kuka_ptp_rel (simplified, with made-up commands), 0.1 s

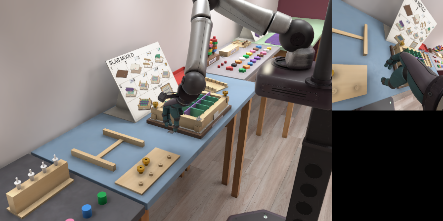R joints -16 70 50 106 79 -78 -29, 399 290 949, 0 0 -100, 86 -50 0, 34, tips 15 22 125, 23 71 125, 6 71 125, -10 40 66, -22 39 60. Torso joints 860. Base. Camera -125 1206 1524, 46 -77 -44, -86 -52 1

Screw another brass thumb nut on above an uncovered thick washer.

PTP_REL {A1 -0.94, A2 0.28, A3 -0.50, A4 -1.28, A5 -3.88, A6 4.11, A7 -6.28}
GRIP(34.3)
